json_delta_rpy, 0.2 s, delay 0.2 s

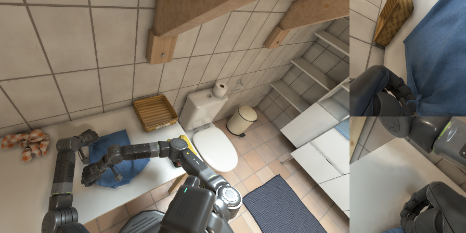R 422 210 34, -1 12 -99, -3 99 12, 0, tips 16 45 122, 21 56 124, 5 56 124, -13 53 121, -27 55 109. L 650 155 30, 35 3 -94, -28 96 -7, 0, tips 15 -41 123, 20 -56 125, 4 -54 125, -12 -50 122, -27 -52 110. Base. Camera 82 175 994, 45 -47 -76, -48 -84 23

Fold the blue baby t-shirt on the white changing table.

{"right": {"position": {"x": 2.4, "y": 1.0, "z": 5.7}, "rotation": {"roll": -1.3, "pitch": 0.2, "yaw": 0.0}, "grip": 0.21, "thumb": {"thumb_x": -0.6, "thumb_y": -9.7, "thumb_z": 1.7}, "index": {"index_x": 0.1, "index_y": 6.5, "index_z": 0.8}, "middle": {"middle_x": -0.1, "middle_y": 6.0, "middle_z": 0.7}, "ring": {"ring_x": 0.0, "ring_y": 6.4, "ring_z": -0.1}, "little": {"little_x": 0.0, "little_y": 6.1, "little_z": -0.1}}}
